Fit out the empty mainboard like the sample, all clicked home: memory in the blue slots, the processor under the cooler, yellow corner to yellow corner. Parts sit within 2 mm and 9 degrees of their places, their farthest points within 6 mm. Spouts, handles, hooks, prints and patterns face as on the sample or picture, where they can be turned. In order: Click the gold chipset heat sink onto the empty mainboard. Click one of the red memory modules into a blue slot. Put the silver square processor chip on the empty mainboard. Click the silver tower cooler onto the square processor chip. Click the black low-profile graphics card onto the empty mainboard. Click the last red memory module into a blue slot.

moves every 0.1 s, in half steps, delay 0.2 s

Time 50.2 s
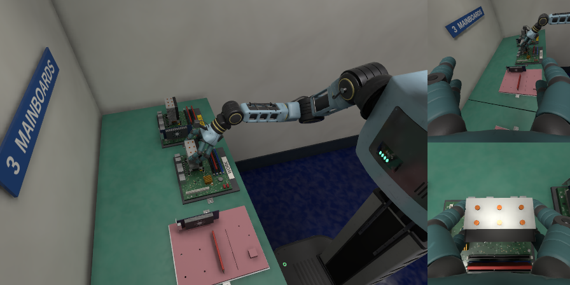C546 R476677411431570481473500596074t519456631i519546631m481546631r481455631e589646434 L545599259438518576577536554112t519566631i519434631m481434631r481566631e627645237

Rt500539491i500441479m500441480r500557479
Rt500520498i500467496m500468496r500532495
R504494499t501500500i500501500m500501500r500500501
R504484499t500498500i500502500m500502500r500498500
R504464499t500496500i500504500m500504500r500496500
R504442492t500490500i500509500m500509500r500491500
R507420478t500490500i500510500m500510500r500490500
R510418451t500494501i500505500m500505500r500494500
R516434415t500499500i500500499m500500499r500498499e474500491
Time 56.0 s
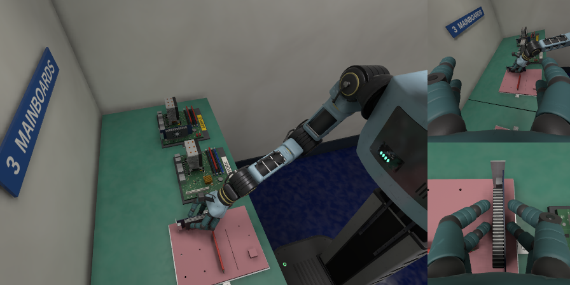C546 R483692346433572481473500596022t519481631i519520631m481520631r481480631e579656405 L545599259438518576577536554112t519566631i519434631m481434631r481566631e627645238

Rt500506500i500495500m500495500r500504500
Rt500501500i500498500m500495500r500504500
Ri500500499m500500499r500504500
Ri500500499m500500499r500504500
Rt500509497i500489496m500489496r500508497
Rt500522489i500470484m500468483r500527485
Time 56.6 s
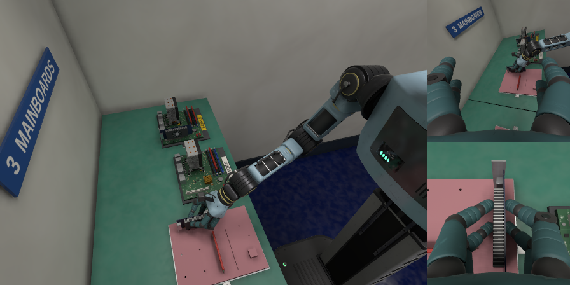C546 R483692346433572481473500596013t519486632i519516631m481515632r481486631e579656405 L545599259438518576577536554112t519566631i519434631m481434631r481566631e627645238

Rt500531480i500456468m500455467r500540469
R503498500t500534476i500454462m500453460r500543463
R503492500t500533477
R503484500
R502468506t500532478
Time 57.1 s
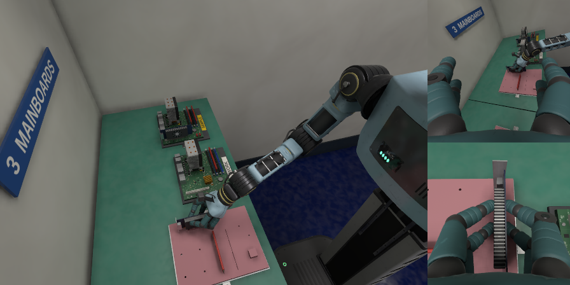C546 R483692346433572481473500596007t519490630i519513631m481512631r481489630e579656405 L545599259438518576577536554112t519566631i519434631m481434631r481566631e627645238

R502452513
R501448539
R501454573502500499500
R501468605e510482576
R501482625502500496500
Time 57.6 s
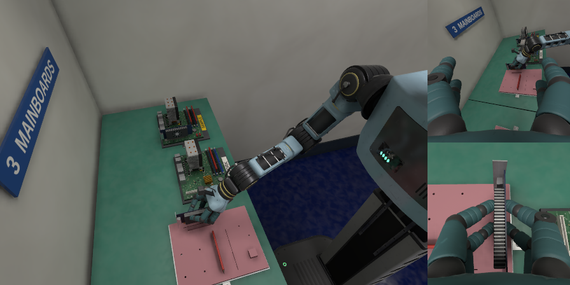C546 R483685349433572481473500596007t519490630i519513631m481512631r481488630e578656407 L545599258438518576577536554112t519566631i519434631m481434631r481566631e627645238

R502490626
R502498619
R501504595500500497500
R502516568
R502518540
